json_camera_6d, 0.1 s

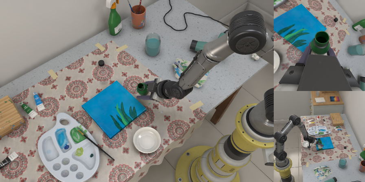R 19 0 990, -54 3 84, 26 -94 20, 45. Camera 937, -1 -53 -85
{"arm": {"position": [0.019, 0.000, 0.990], "rotation": [-0.799, -0.328, -0.504, 0.260, -0.944, 0.202], "gripper": 0.045}}

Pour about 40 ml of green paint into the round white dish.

{"arm": {"position": [0.030, 0.044, 0.968], "rotation": [-0.839, -0.186, -0.511, 0.142, -0.982, 0.125], "gripper": 0.039}}
